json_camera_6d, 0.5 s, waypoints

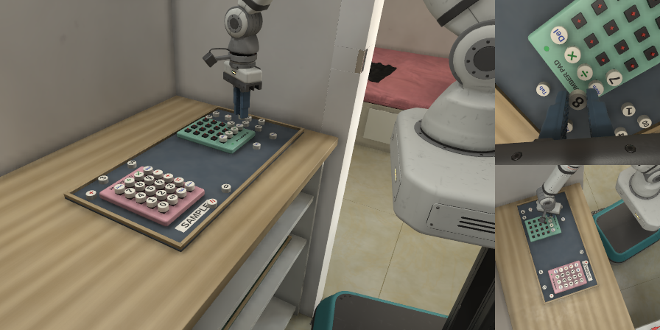R -16 -139 998, -3 86 51, -53 -44 72, 19. Base. Camera 482, 4 -86 -51
{"arm": {"position": [-0.016, -0.139, 0.998], "rotation": [-0.846, 0.245, -0.473, -0.532, -0.443, 0.722], "gripper": 0.019}, "base": [0.000, 0.000, 0.000]}

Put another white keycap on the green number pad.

{"arm": {"position": [-0.061, -0.142, 1.013], "rotation": [-0.957, 0.117, -0.264, -0.286, -0.496, 0.820], "gripper": 0.000}, "base": [0.000, 0.000, 0.000]}
